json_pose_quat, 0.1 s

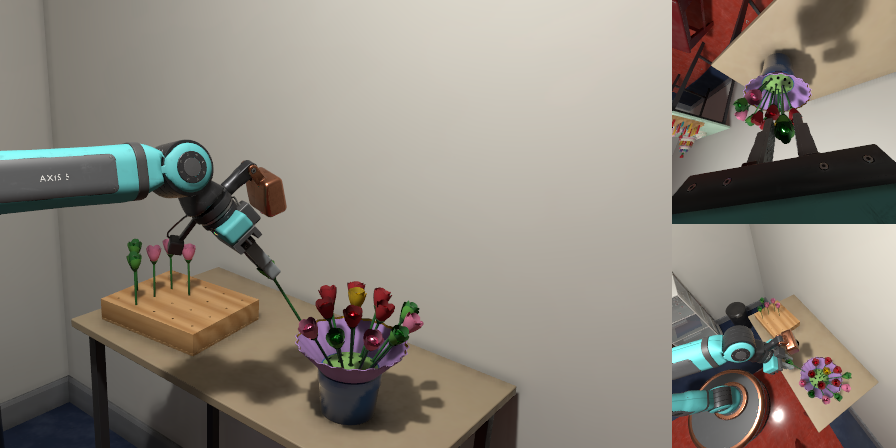R 444 -268 282, 41 -49 -77, 66 74 -13, 25. Base. Camera -539 -761 735, 88 34 -32, 38 -93 6
{"arm": {"position": [0.444, -0.268, 0.282], "rotation": [0.293, 0.312, 0.887, -0.175], "gripper": 0.025}, "base": [0.000, 0.000, 0.000]}

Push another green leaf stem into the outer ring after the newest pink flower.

{"arm": {"position": [0.449, -0.287, 0.254], "rotation": [0.296, 0.315, 0.884, -0.180], "gripper": 0.023}}
